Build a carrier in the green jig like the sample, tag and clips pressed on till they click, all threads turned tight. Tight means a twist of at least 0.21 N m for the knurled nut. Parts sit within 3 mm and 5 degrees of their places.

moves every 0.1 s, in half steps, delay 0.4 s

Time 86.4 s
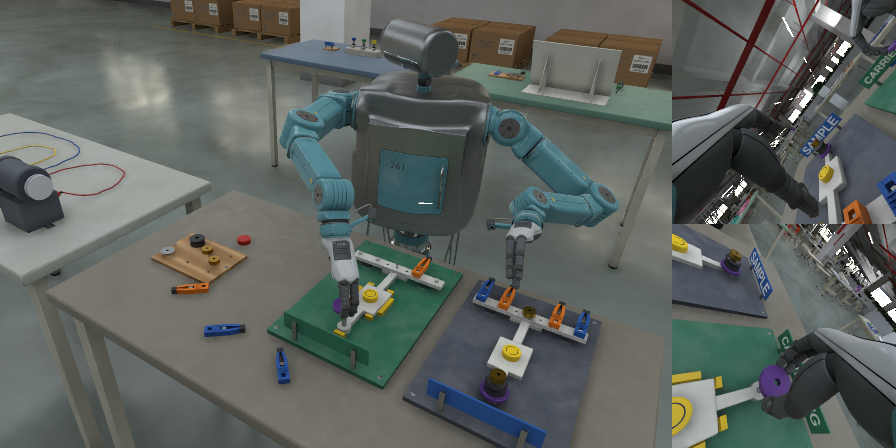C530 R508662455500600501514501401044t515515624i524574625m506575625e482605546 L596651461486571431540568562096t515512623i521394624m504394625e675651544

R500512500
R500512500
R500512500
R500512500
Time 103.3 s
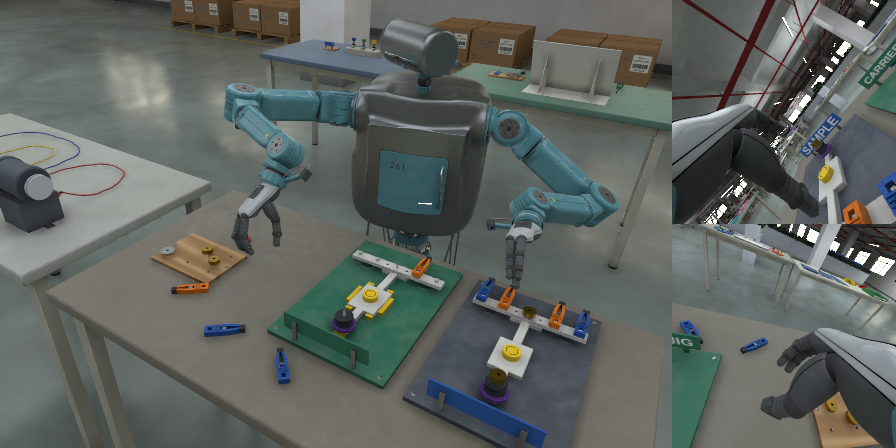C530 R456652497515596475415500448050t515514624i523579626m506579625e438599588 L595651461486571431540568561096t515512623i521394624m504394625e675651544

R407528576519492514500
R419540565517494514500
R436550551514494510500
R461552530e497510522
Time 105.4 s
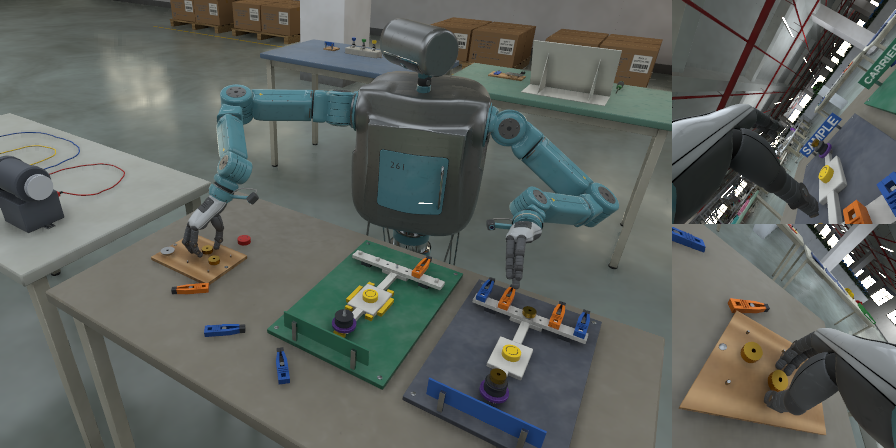C530 R421677526499600500421499439033t516524624i523571625m506572625e432609612 L595651461486571431540568562096t515512623i521394624m504394625e675651544

Ri500496500m500495500
Rt500504500i500496500m500495500
Rt500503500i500496500m500495500
Rt500503500i500496500m500495500
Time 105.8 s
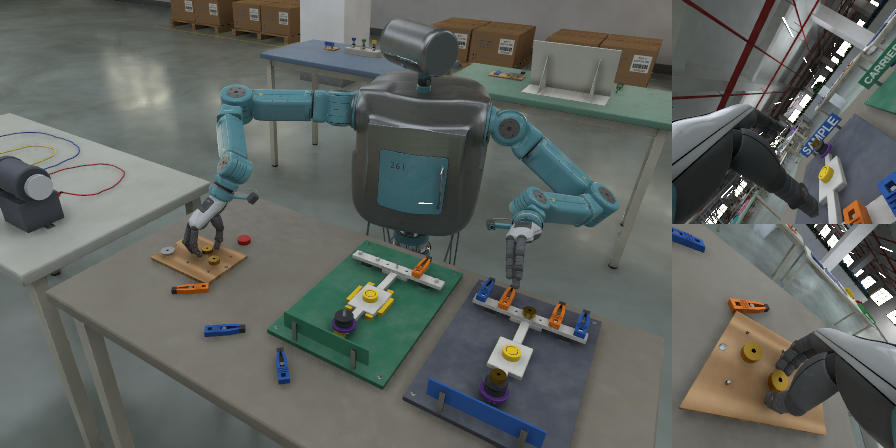C530 R421677526499600500421499439032t515523624i523570625m506570625e432609612 L595651461486571431540568562096t515512623i521394624m504394625e675651544

Rt500503500i500496500m500495500
Rt500499500i500496500m500500499
R500498500i500496500m500501499
R500494500t500504499i500499500m500497499
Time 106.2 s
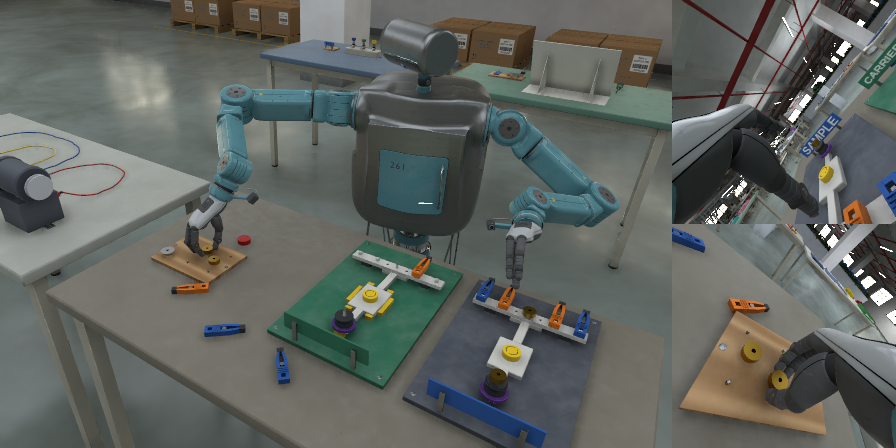C530 R421677526499600500421499439023t515527624i523566625m506565626e432609612 L595651461486571431540568562096t515512623i521394624m504394625e675651544

R500488500t501511498i500498499m500494499
R500480500
R503470499499496502500t501509498
R520452498491482510500t500509498i499497499m500494498
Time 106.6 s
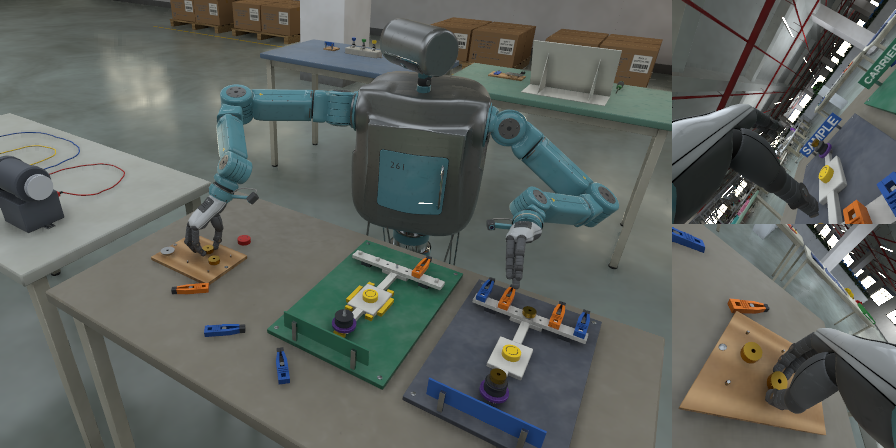C530 R421677526499600500421500439023t515525624i524563626m506564625e432609612 L595651461486571431540568562096t515512623i521394624m504394625e675651544

R543438497481466519500t500510497i499496498m500493497
R567440494473446532500t500512497i499495499m500492497
R585454491470430541500t500513496
R593468489472424544500t501515496i499494499m499491497
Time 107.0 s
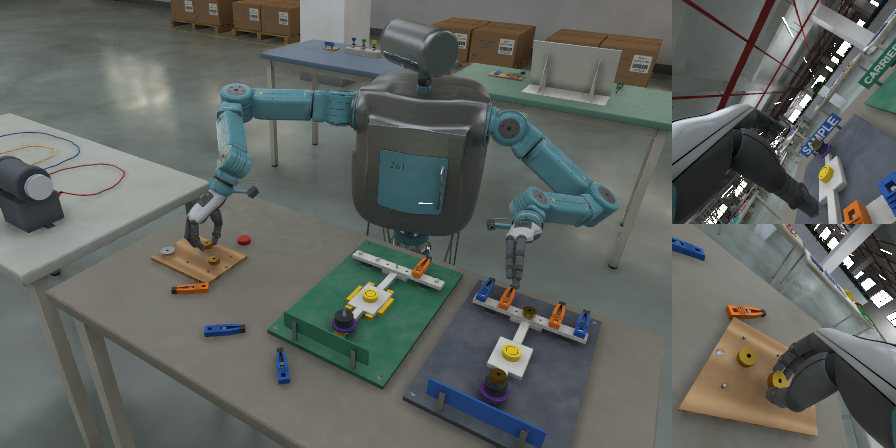C530 R422670526496600497424496435020t516528624i524563625m506564626e431608615 L595651461486571431540568562096t515512623i521394624m504394625e675651544

R597476490476422545500i499494498m499491496
R600482489481420547500
R600486487485420548500
R603490484490418547500
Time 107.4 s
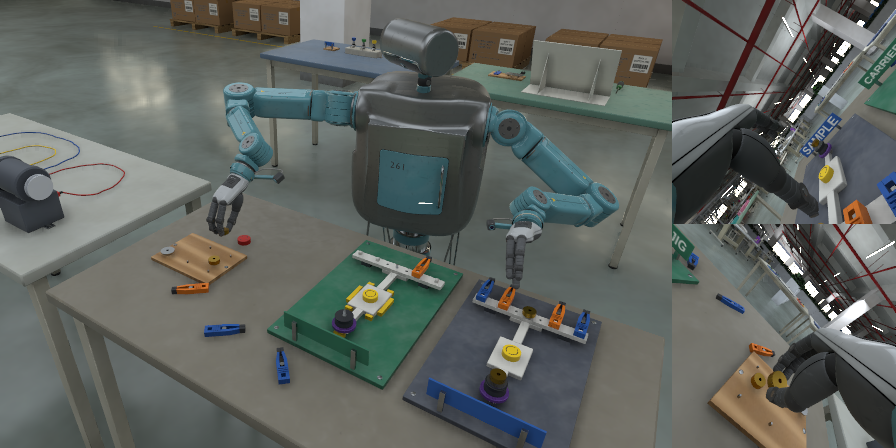C530 R438659523477593471467464413020t516528624i524563625m507563626e432611627 L595651461486571431540568562096t515512623i521394624m504394625e675651544

R606492483494418546500
R608494481498418547500e494474452 Le500500500
R604496482503420545500
R578496484504440533500
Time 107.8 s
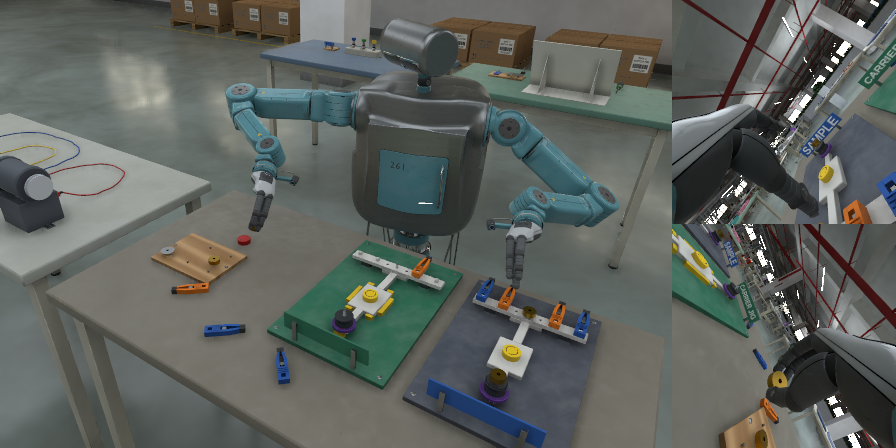C530 R459655520472578445534454418019t516528624i524562625m506563625e432613630 L595651461486571431540568562096t515512623i521394624m504394625e675651544

R552498489506460521500
R540500492505470516500
R538500493505470516500t499515496e513444452
R538500493505470516500e520438448
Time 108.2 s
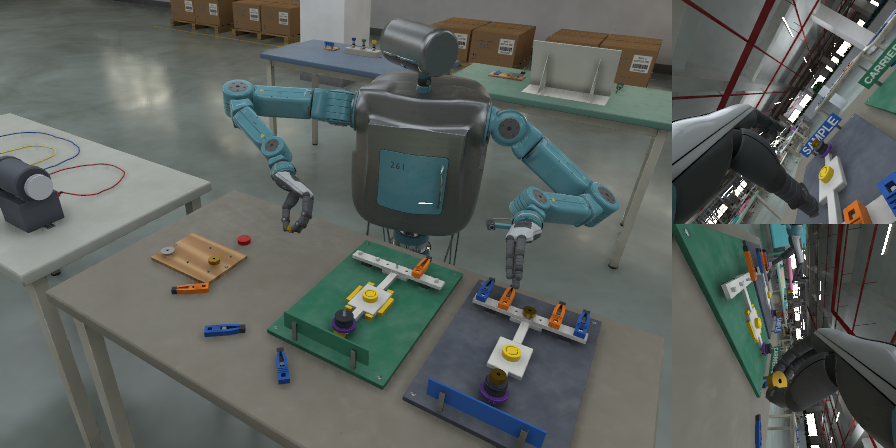C530 R481654516483571432583473451019t516528624i524562625m506563625e432605618 L596651461486571431540568562096t515512623i521394624m504394625e675651544

R534500492506474514500e525440447
R527500494505480510500e521456460
R521500494504484508500e512482476
R518500497504486508500e501510484
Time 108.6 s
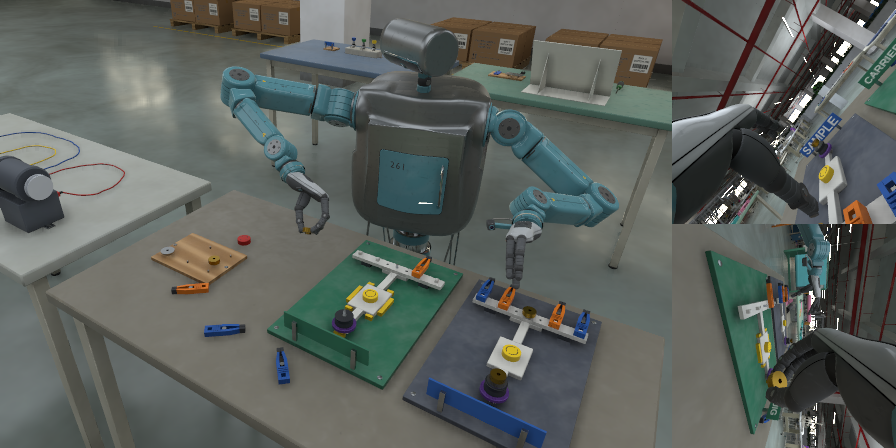C530 R489654514489572431594486470019t516528624i523562625m506563625e434592607 L595651461486571431540568562096t515512623i521394624m504394625e675651544

R518500497506486508500e495522488
R518500497504486508500e495524488
R518500497504486508500e498518485
R518500497505486506500e501510484
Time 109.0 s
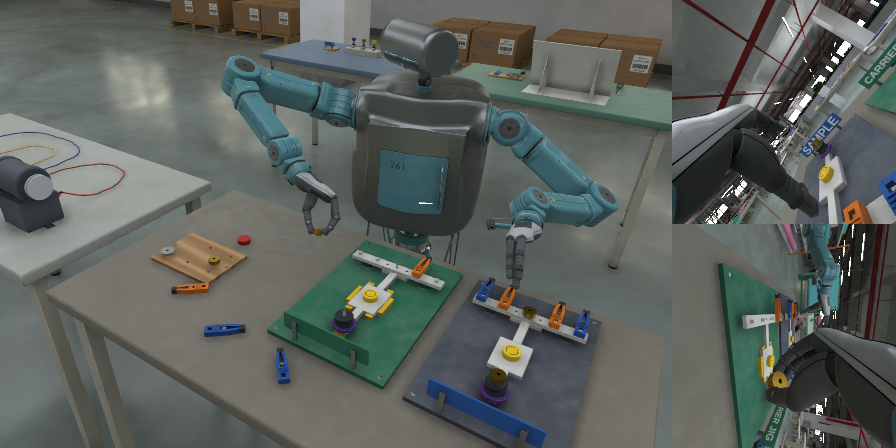C530 R494654513493574433598494482019t515528624i523562625m506563625e437588601 L595651461486571431540568562096t515512623i521394624m504394625e675651544

R520500496505486506500e505504478
R520500496504486508500
R518500495504486508500
R520500496506484508500
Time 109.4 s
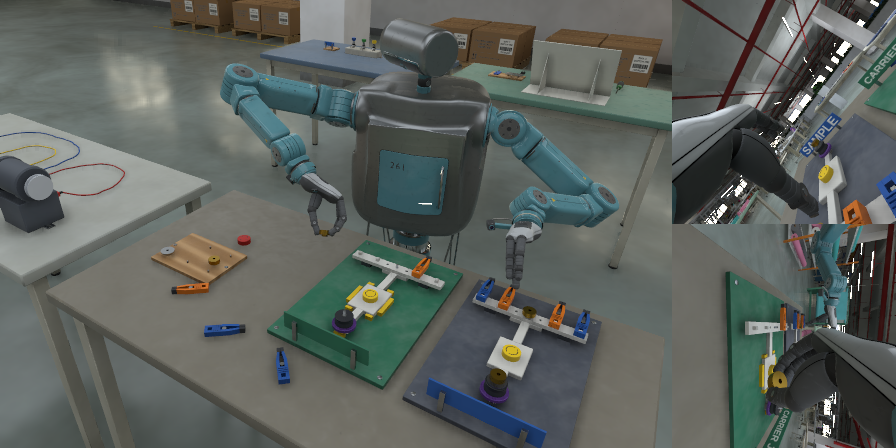C530 R498654512496576435600499493019t515528624i523562625m506563625e437591598 L595651461486571431540568562096t515512623i521394624m504394625e675651544

R543502488514464517500
R575504479527438529500
R596508475535424534500
R598508476538422533500e621498353
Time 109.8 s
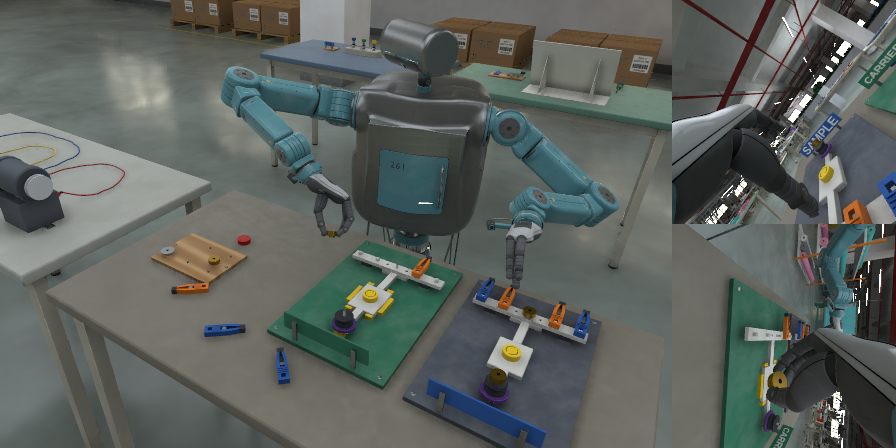C530 R503654511499578437600505504019t515528624i523562625m506563625e438592592 L595651461486571431540568562096t515512623i521394624m504394625e675651544

R588510479539426529500e642506366
R582512479540432527500e656530383
R571518480537440522500e654554408
R553520483531454516500e637558438
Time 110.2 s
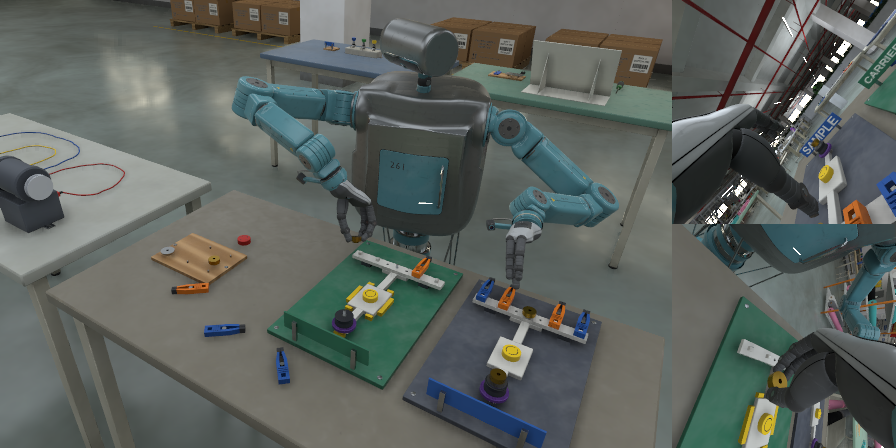C530 R521656508507591459582519555019t515528624i523562625m506563625e456592565 L595651461486571431540568562096t515512623i521394624m504394625e675651544

R540522487526464512500e628554460
R535524490522470511500e627554475
R525532493514480509500e596552488
R511540497506490506500e555542498
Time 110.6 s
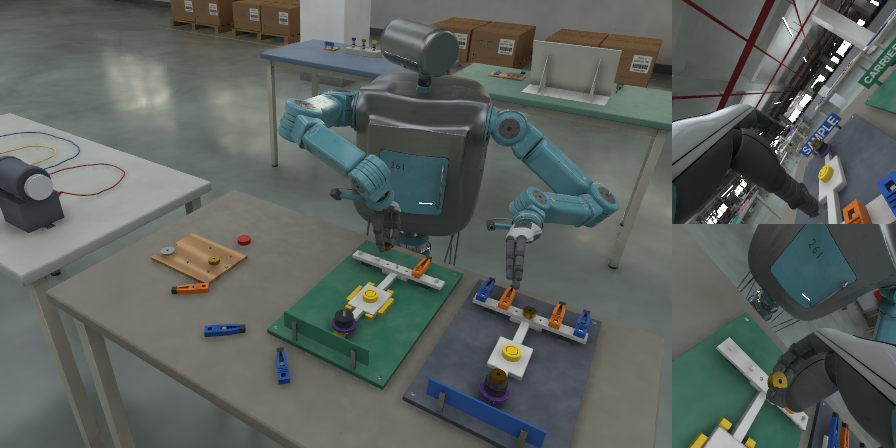C530 R536660505505599488547509588019t515528624i523562625m506563625e487601545 L596651461486571431540568562096t515512623i521394624m504394625e675651544

R501528498e523522501
hold
hold
hold
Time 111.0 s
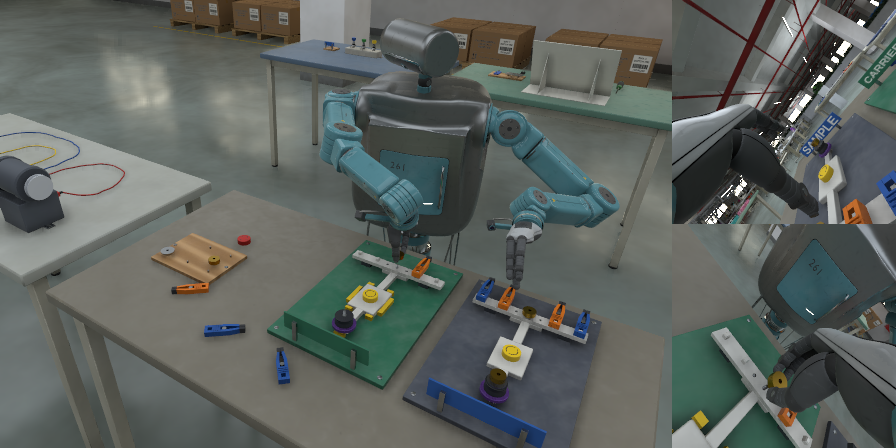C530 R542666504500600500532500595019t515528624i523562625m506563625e508612542 L596651461486571431540568562096t515512623i521394624m504394625e675651544

R498500499
R496502501499500491500i499496499m500491496
R494504500499500483500
R496506501500500487500
R500508500
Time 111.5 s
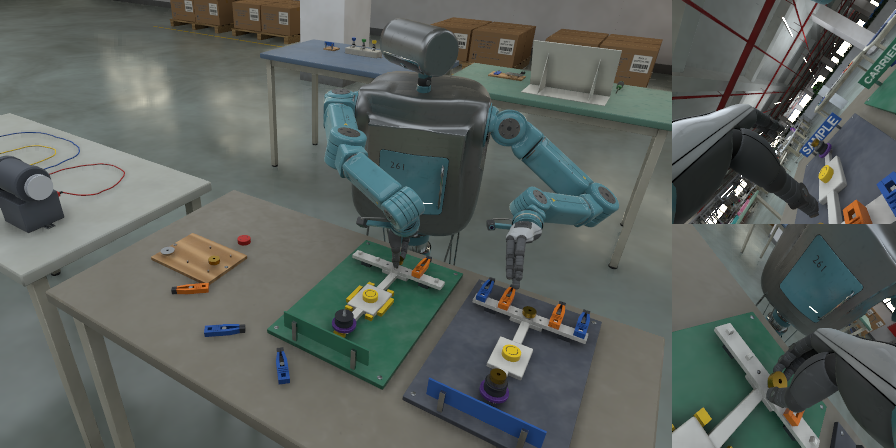C530 R542668504500600500532500595019t515528624i523562625m506563625e509613542 L595651461486571431540568562096t515512623i521394624m504394625e675651544

R502510501
R500500500
hold
hold
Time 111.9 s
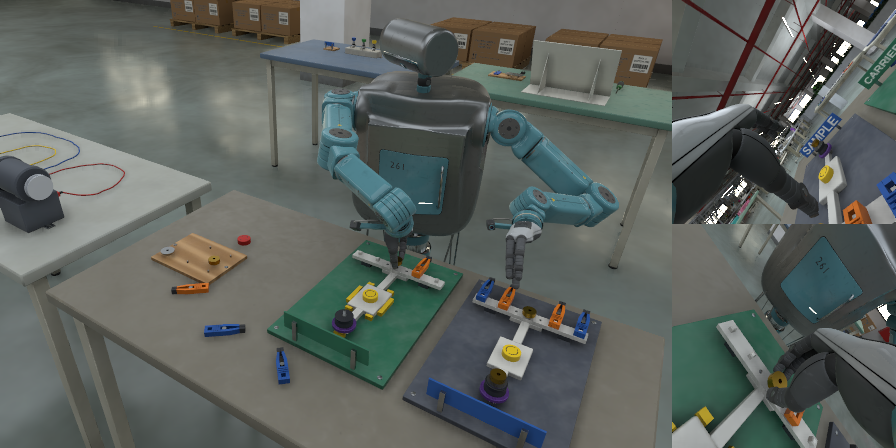C530 R541669504508600499531498595019t515528624i523563625m506563625e504614542 L595651461486571431540568562096t515512623i521394624m504394625e675651544

hold
hold
hold
hold
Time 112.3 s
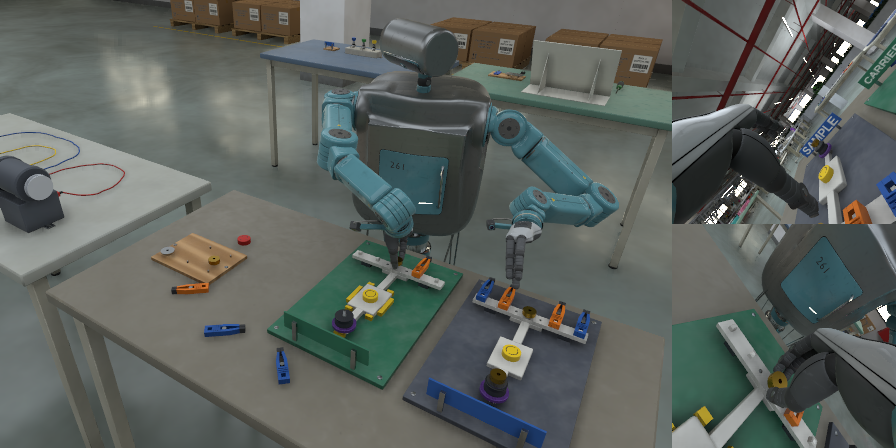C530 R541669504508600499531498595019t515528624i523563625m506563625e504614542 L595651461486571431540568562096t515512623i521394624m504394625e675651544

R502498501
R502496501501498504500
R502498501
R502506501
R500510500
R500512500
R500510500
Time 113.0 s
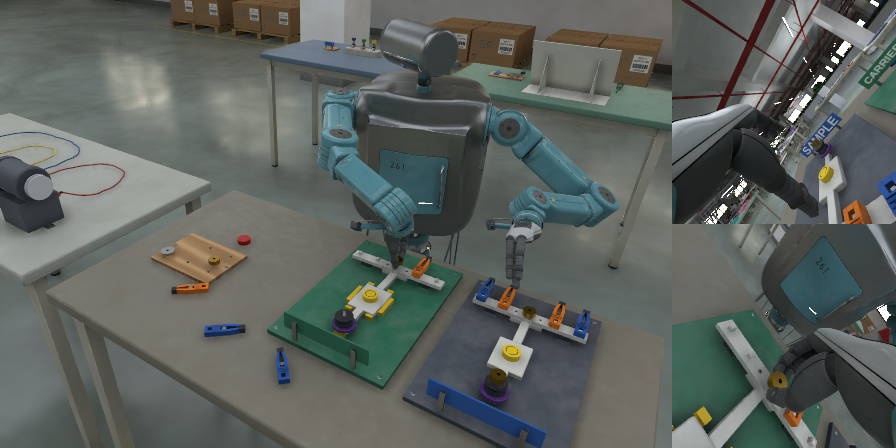C530 R541668504506600500531498595020t515528624i523563625m506563625e505614542 L595651461486571431540568562096t515512623i521394624m504394625e675651544

hold
hold
R499502497500548506500
R501502498503598511500
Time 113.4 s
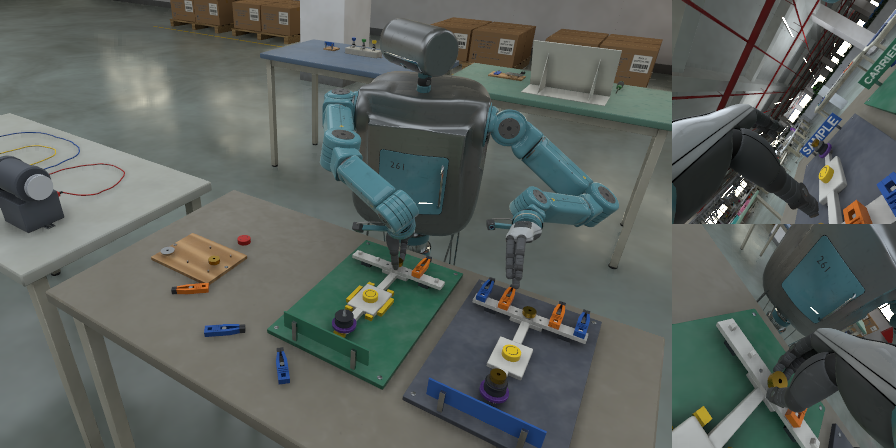C530 R542670504506600500531498595019t515528624i523563625m506563625e506615542 L595651461486571431540568562096t515512623i521394624m504394625e675651544

R498502499502618507500
R496502499501620503500
R496502499500620500500
R496502499501616498500e399472548
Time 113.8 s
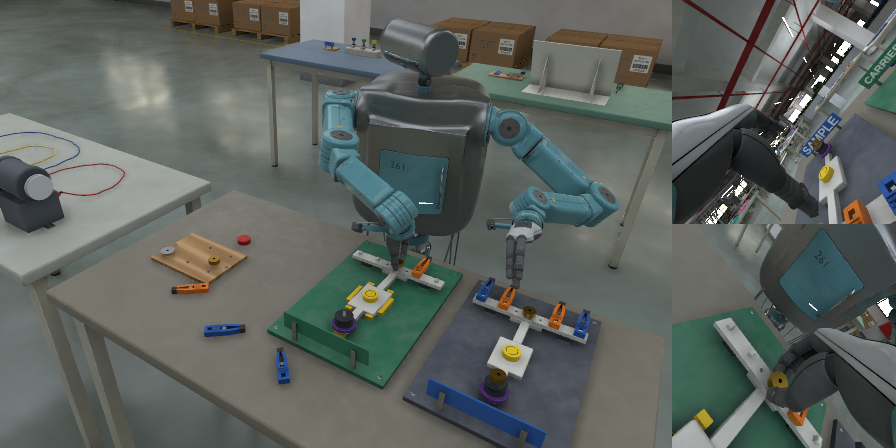C530 R542670504502600499552500586019t515529624i523563625m507563625e495615543 L596651461486571431540568562096t515512623i521394624m504394625e675651544

R497502501501602498500
R497502501501588498500
R498502499498578499500e480430519
R498502499500570500500
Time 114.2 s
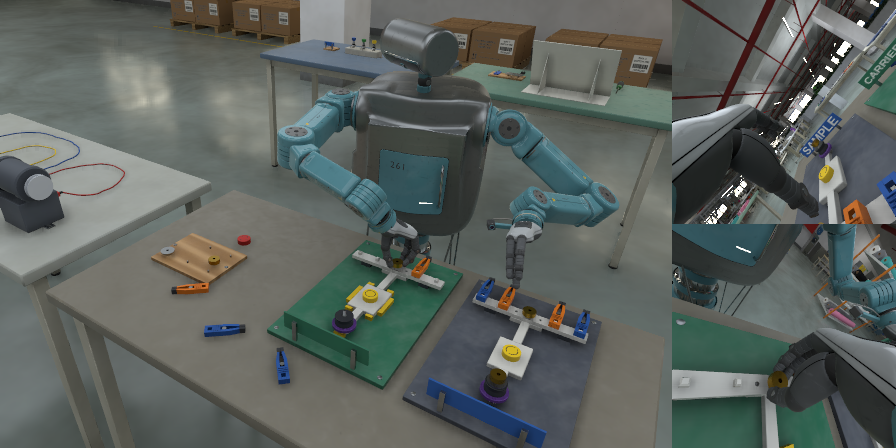C530 R542670504499600500599501516019t515529624i523563625m507563625e470613551 L596651461486571431540568561096t515512623i521394624m504394625e675651544

R499500502501564498500
R499502502501562498500e508468502
R501502503502564501500e494522498
R501502503502580501500e492570491
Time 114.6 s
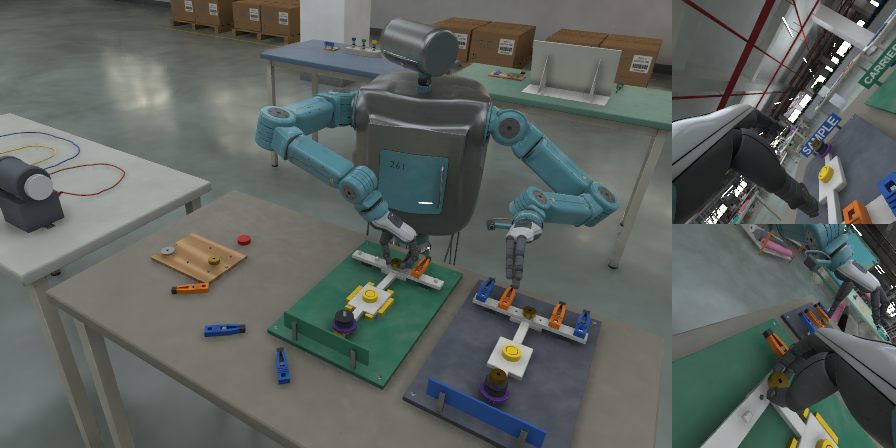C530 R541671504499600499589500455019t515528624i523563625m507563625e465599556 L595651461486571431540568562096t515512623i521394624m504394625e675651544

R500502500500598500500e512570481
R499502497498612499500
R501502498500618500500
R501502498500620500500e591514455
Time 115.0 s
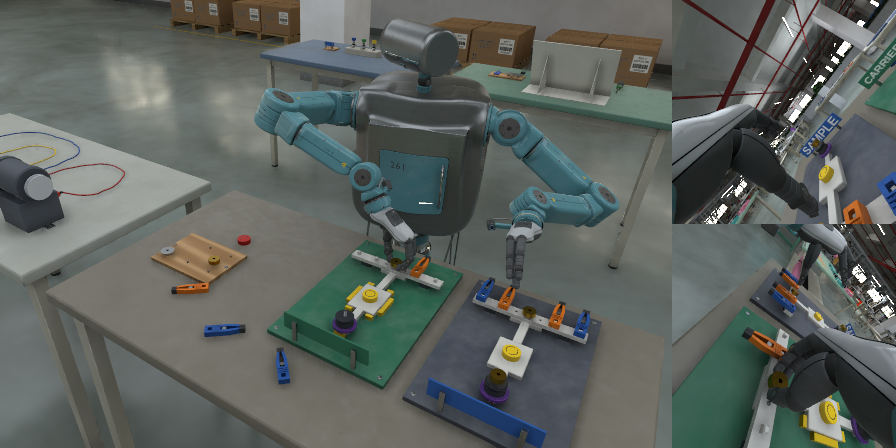C530 R541671505499600500559501419019t514528624i523563625m507563625e465601555 L595651461486571431540568562096t515512623i521394624m504394625e675651544

R500502500500620500500e600504460
R500500500500620500500
R500500500502620501500
R499502502502620501500
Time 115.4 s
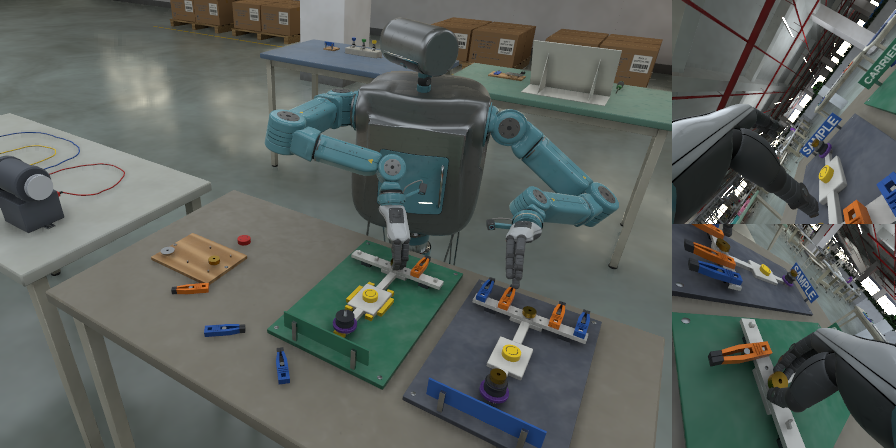C530 R541671504500600500482500402019t514528624i523563625m507563625e478608548 L595651461486571431540568562096t515512623i521394624m504394625e675651544

R499502502502616501500t502515496i500496499e585514491
R501500503502578501500
R502500501499532502500e525492499
R500500500500506500500
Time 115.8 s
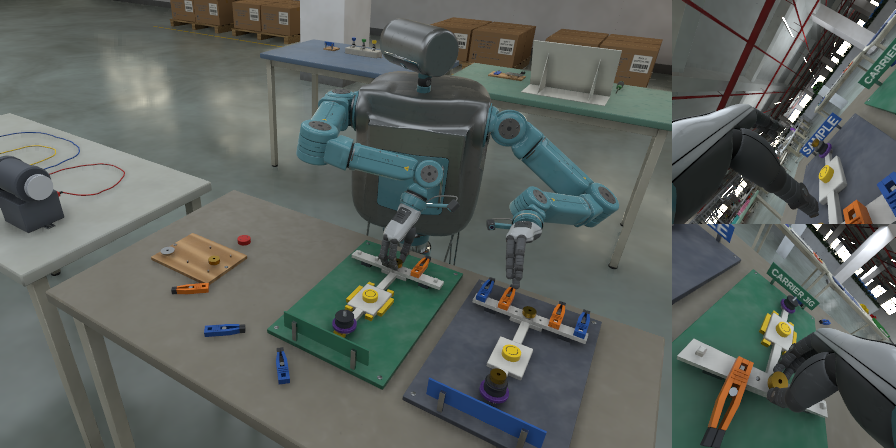C530 R541671504501600499413500451020t514528624i523562625m507563625e498613542 L595651461486571431540568562096t515512623i521394624m504394625e675651544

hold
R500502500t502513496i499497499m499492497
R499502502t501505499i500499500m500497499
R499502502503496499500t500499500i500501500m500501500
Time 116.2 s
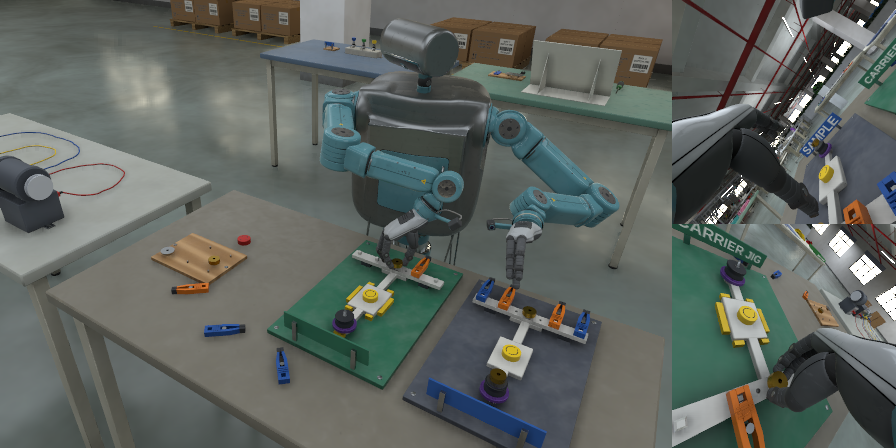C530 R541671504500600499400500495019t515528624i524562625m507563625e506612542 L595651461486571431540568562096t515512623i521394624m504394625e675651544

R499502502503462499500i500501500
R499502502500418500500t499498500i500502500m500502500e444490504
R499500504500394500500t499498500i500502500m500502500
R499500502500390500500t499496500i500505500m500505500
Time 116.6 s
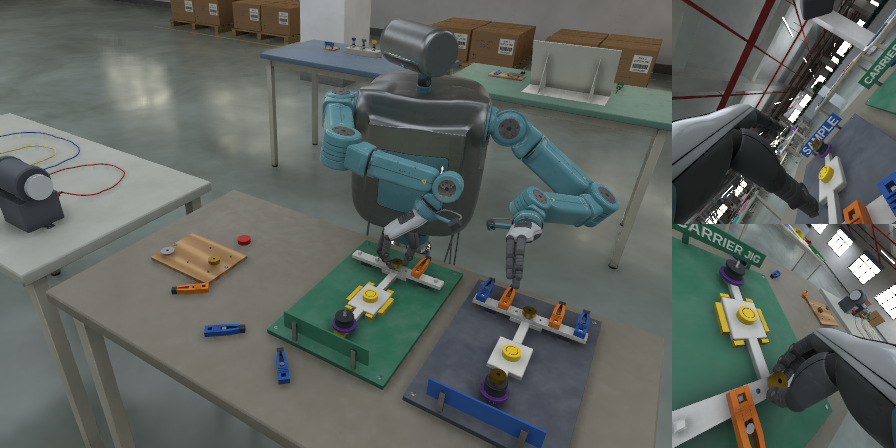C530 R541671504500600500400500495020t515527624i524563625m506563625e505612542 L595651461486571431540568562096t515512623i521394624m504394625e675651544

R500500500501388498500t500497500i500506500
R500500500501388498500m500504501
R499498502501388498500i500502500e405484537
R499500502501388498500
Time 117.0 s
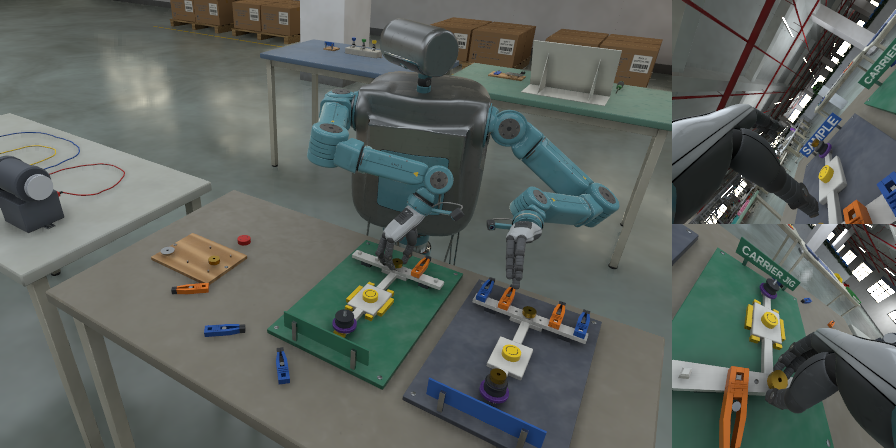C530 R541671505500600501420500440025t515525624i524566625m506565625e491609543 L595651461486571431540568562096t515512623i521394624m504394625e675651544

R498500499501392498500e422490543
R498502499501396498500
R499500497501406498500
R499498497501420498500
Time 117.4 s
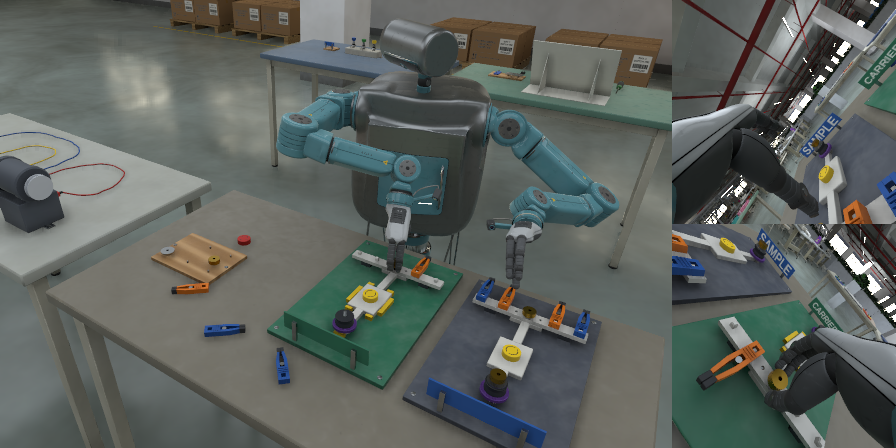C530 R541671505500600501491501400033t515523624i524571625m507570626e472606551 L595651461486571431540568561096t515512623i521394624m504394625e675651544

R499498497499428497500
R499500497499430497500
R499500496500430500500
R499500497500428500500
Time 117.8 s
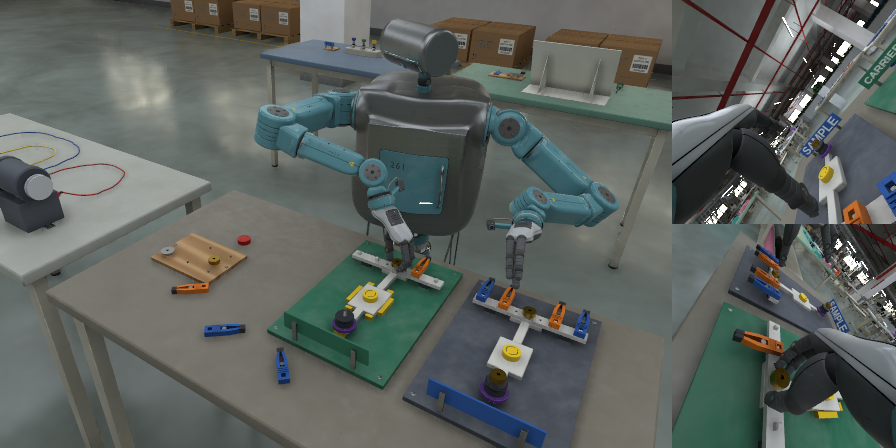C530 R541671505499600501560501420033t515523624i524571625m506570626e463604556 L595651461486571431540568562096t515512623i521394624m504394625e675651544

R500502500500420500500
R500502500500408500500
R502500501500396500500t500501500
R502500501498390499500
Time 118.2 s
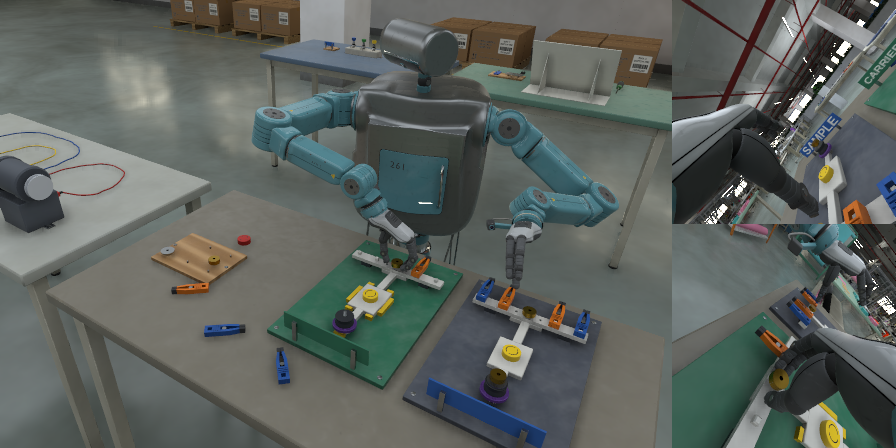C530 R541671505500600501592500460033t515523624i524571625m506570626e463611556 L595651461486571431540568562096t515512623i521394624m504394625e675651544

R501500498498386499500e615502454
R501500498500386500500
R501500498499400502500
R502498501499442502500
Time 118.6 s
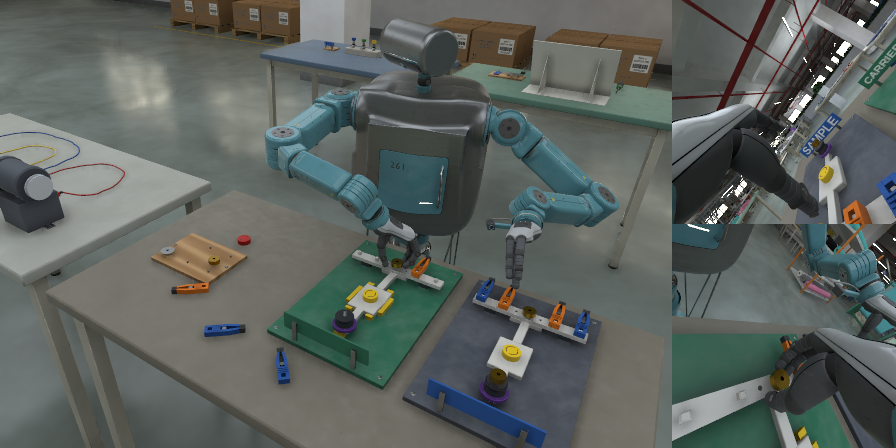C530 R541671505500600501596500528033t515523624i524571625m506570626e477619548 L595651461486571431540568562096t515512623i521394624m504394625e675651544

hold
R496500499
hold
hold
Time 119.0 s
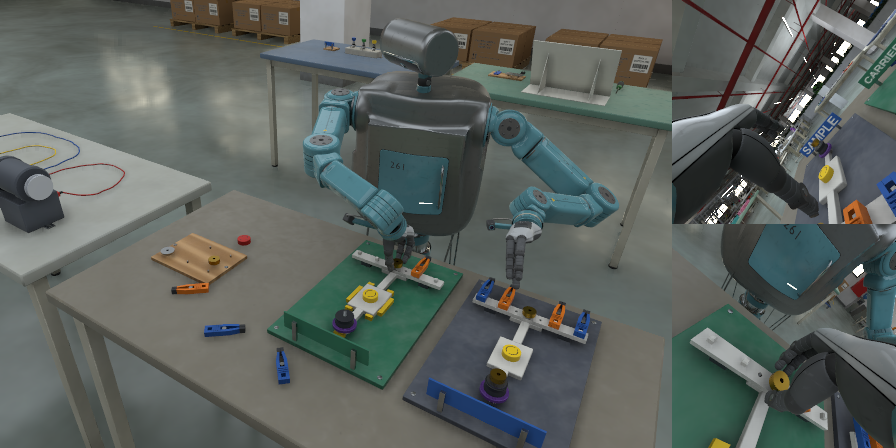C530 R542671505502600501552498586032t515523624i524571625m506570626e500618542 L596651461486571431540568562096t515512623i521394624m504394625e675651544

hold
R498502499
hold
hold
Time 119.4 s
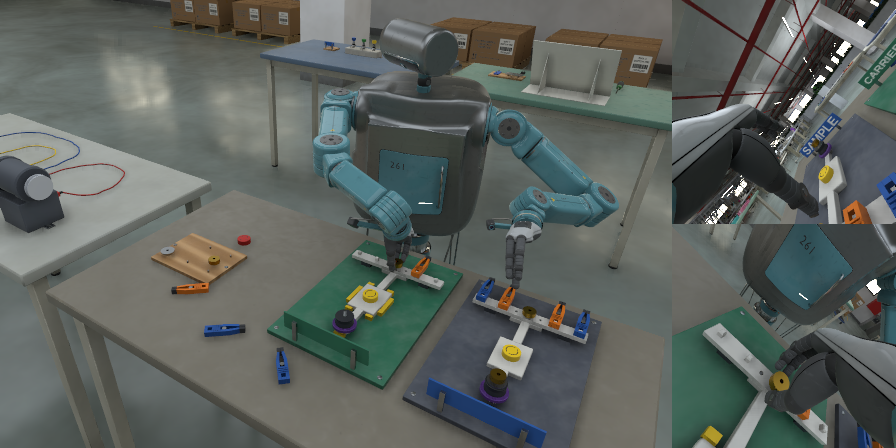C530 R541671505501600501549499587032t515524624i524571625m506570626e500618542 L595651461486571431540568562096t515512623i521394624m504394625e675651544

hold
R503500499t500504500i500496500m500495500
R503498499497500501500t500505500i500495500m500494500
Rt500505500i500495500m500494500
Rt500505500i500495500m500494500
R500500500500502500500t500500499i500495500m500499499
R500500500500510500500t500504499i500499500m500497499
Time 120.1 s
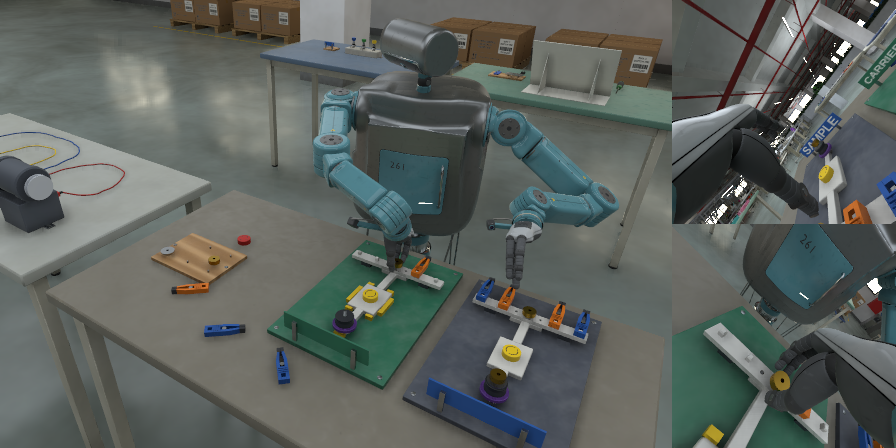C530 R541671504500600501549499587028t515525624i524569625m506568626e501618542 L595651461486571431540568562096t515512623i521394624m504394625e675651544

R500502500500546500500t501510497i499497499m500494497e441500509
R498502499498586499500t501512497
R497500501501608498500t502512497i499496498m499493497
R497500501501614498500t502512497i499495498m499492497e381496545
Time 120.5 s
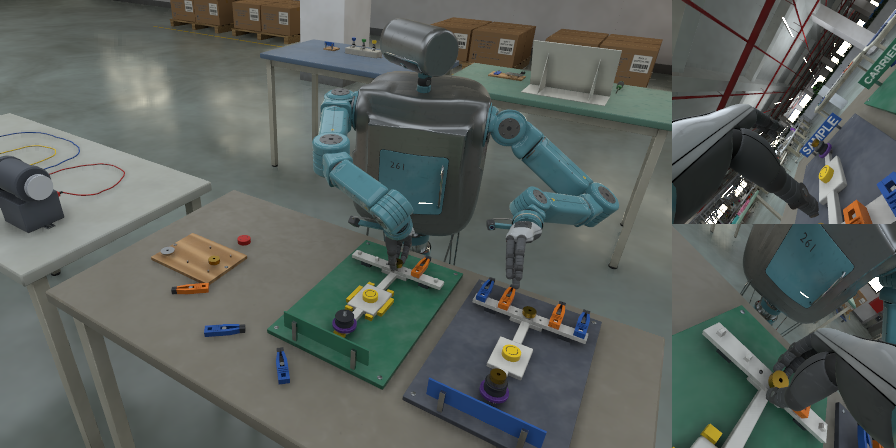C530 R541671504500600500550501586022t515527625i524564626m507565626e499618543 L596651461486571431540568562096t515512623i521394624m504394625e675651544

R500500500499610497500t502514496
R500500500499606497500i499494499m500491497e417466543
R500498500499594496500e444448531
R500498500501578498500
